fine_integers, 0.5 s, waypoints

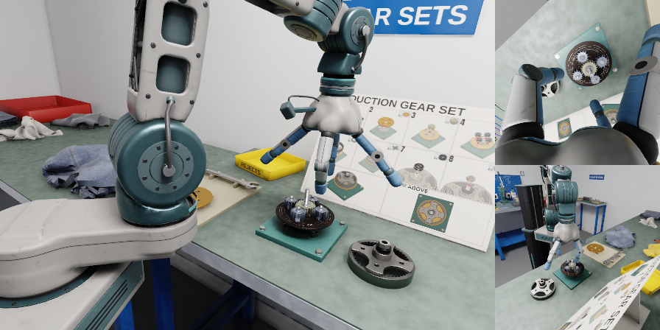R 333 -399 140, 0 -1 -100, 98 -20 0, 74, tips 0 -44 158, 125 0 138, 0 49 158, -124 0 138. Base. Camera -241 -349 371, 92 17 -36, 20 -98 4
33291,-39908,14044,24306,19835,-72,7443,0,-4434,15782,12458,0,13760,0,4910,15800,-12399,0,13769,0,0,0

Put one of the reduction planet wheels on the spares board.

33311,-39897,13164,24284,19869,-53,4517,0,-2850,15636,12454,0,13776,0,3185,15604,-12348,0,13834,-2,0,6
